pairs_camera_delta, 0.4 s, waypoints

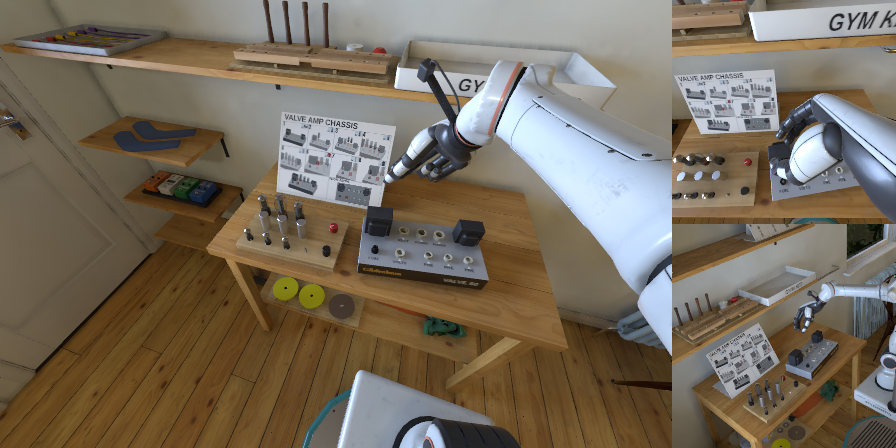R 142 -121 608, -56 44 70, 54 -45 71, 39, tips 21 36 176, 33 96 178, 9 97 178, -14 57 94, -31 56 84. Base. Head 19 47. Camera 680, 0 -68 -73

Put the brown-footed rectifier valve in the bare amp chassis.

position x=-138 y=-23 z=+48 rotation rx=+0.6 ry=+1.5 rz=-16.0 grip=+1 thumb thumb_x=+0 thumb_y=+0 thumb_z=+0 index index_x=+0 index_y=+0 index_z=+0 middle middle_x=+0 middle_y=+0 middle_z=+0 ring ring_x=+0 ring_y=+0 ring_z=+0 little little_x=+0 little_y=+0 little_z=+0 | base forward=+0 left=+0 turn_left=+0.0 | head pan=-0.1 tilt=+0.0
